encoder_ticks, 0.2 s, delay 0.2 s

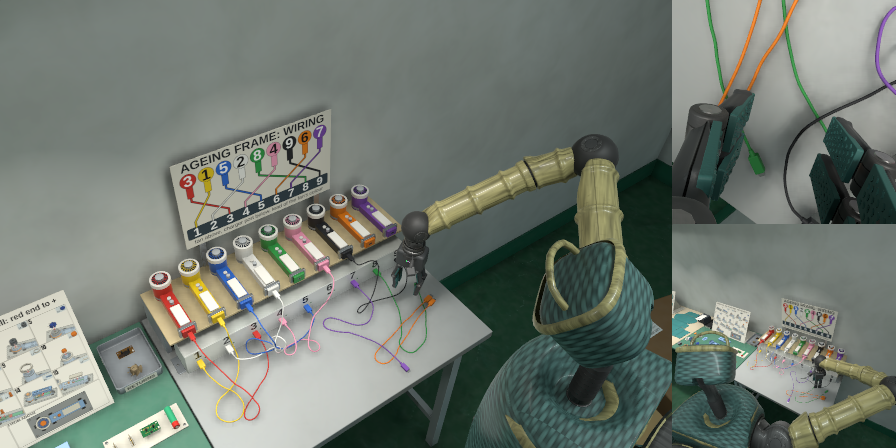R joints 124 56 38 119 96 61 -55, 632 -330 108, 1 0 -100, 96 29 1, 54. Torso joints 668. Camera -10 711 1464, 49 -54 -68, -73 -69 2
3461,2688,2476,3397,3137,2747,1427,54,668

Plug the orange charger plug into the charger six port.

3435,2723,2441,3431,3069,2713,1655,64,669
